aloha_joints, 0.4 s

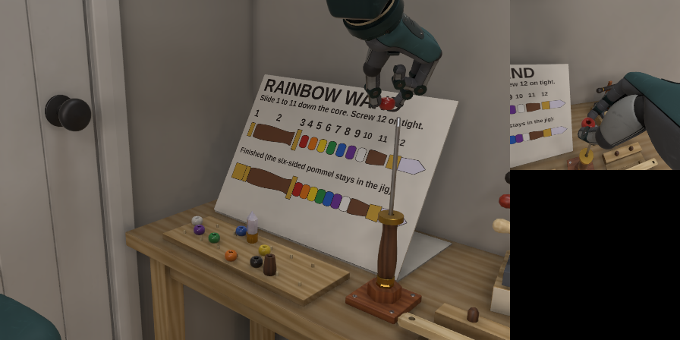R joints 28 17 109 8 44, 609 -252 300, 44 24 -86, 48 -88 0, 8, tips 16 29 125, 15 61 126, 7 44 67. Torso joints 632. Camera -128 -325 434, 90 32 -31, 33 -94 0
[0.487, 0.295, 1.898, 0.141, 0.770, 0.08, 0.016, 0.029, 0.125, 0.015, 0.061, 0.126, 0.007, 0.044, 0.067, 0.632]

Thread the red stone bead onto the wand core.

[0.514, 0.306, 1.891, 0.137, 0.768, 0.00, 0.016, 0.034, 0.123, 0.016, 0.055, 0.124, 0.007, 0.044, 0.068, 0.632]
